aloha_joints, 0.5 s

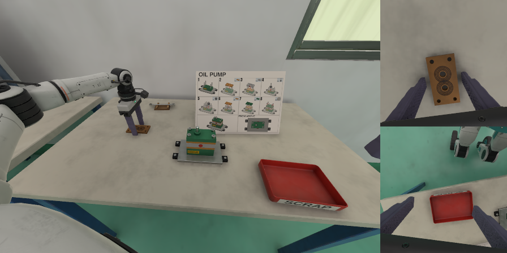R joints 145 47 -116 96 -52 103 -135, 400 -259 273, 0 1 -100, 0 100 1, 128. L joints 96 62 -100 69 -86 87 -64, 513 490 14, 0 0 -100, -94 -33 0, 77. Torso joints 298. Base. Head 24 38. Camera 149 35 429, 72 32 -62, 40 -92 0
[1.679, 1.083, -1.741, 1.211, -1.501, 1.517, -1.109, 0.60, 2.538, 0.817, -2.030, 1.681, -0.910, 1.793, -2.354, 1.00, 0.298, 0.000, 0.000, 0.000, 0.414, 0.668]

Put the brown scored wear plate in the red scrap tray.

[1.680, 1.084, -1.739, 1.213, -1.502, 1.518, -1.107, 0.37, 2.538, 0.818, -2.030, 1.681, -0.910, 1.793, -2.354, 1.00, 0.298, 0.000, 0.000, 0.000, 0.412, 0.667]
